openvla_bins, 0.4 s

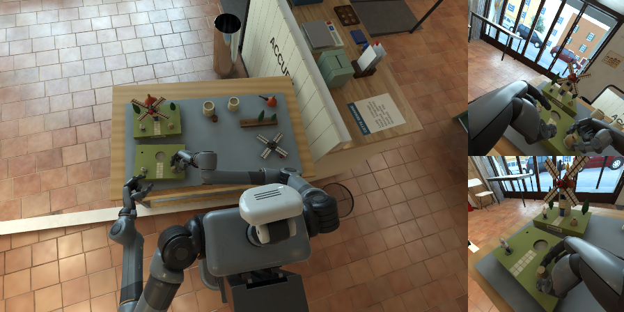R -269 53 1151, -57 61 54, -41 -79 46, 12, tips 16 26 123, 25 64 124, 6 45 63, -13 42 57. L -365 109 1039, 55 -46 69, 75 64 -17, 16, tips 17 -23 123, 26 -69 125, 6 -44 74, -13 -40 66. Base. Camera 1184, 10 -35 -93

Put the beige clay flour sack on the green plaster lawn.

127 130 135 128 128 128 0 128 128 128 128 128 128 128 128 128 128 128 128 128 128 128 128 128 128 43 128 128 128 128 128 128 128 128 128 128 128 128 128 128 128
